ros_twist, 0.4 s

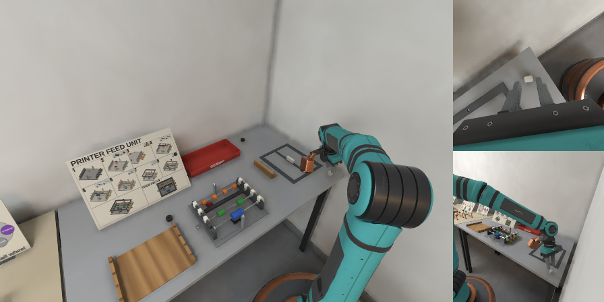R 261 -579 52, -19 -25 -95, -79 61 0, 31. Camera 143 375 793, 51 -61 -61, -78 -63 -1

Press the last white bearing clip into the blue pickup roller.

twist: {linear: {x: -0.009, y: -0.013, z: -0.051}, angular: {x: 0.00, y: 0.00, z: -0.06}}
gripper: {position: 0.031}
